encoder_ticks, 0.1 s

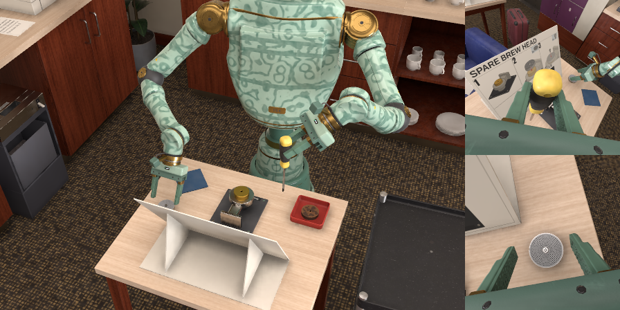R joints 22 48 -45 101 43 -75 -104, 472 -318 55, 50 -9 -86, -17 -99 1, 76. L joints 55 28 -29 99 104 -92 8, 542 85 399, 34 -75 -56, -91 -42 1, 32. Torso joints 457. Base. Camera 1627 203 1342, -73 -18 -66, -22 97 -2
2301,2589,1531,3198,2533,1199,868,76,2679,2363,1715,3171,3233,998,2143,32,457,0,0,2048

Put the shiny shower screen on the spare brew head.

2300,2587,1529,3195,2527,1203,867,76,2679,2363,1716,3172,3233,998,2142,0,457,0,0,2048
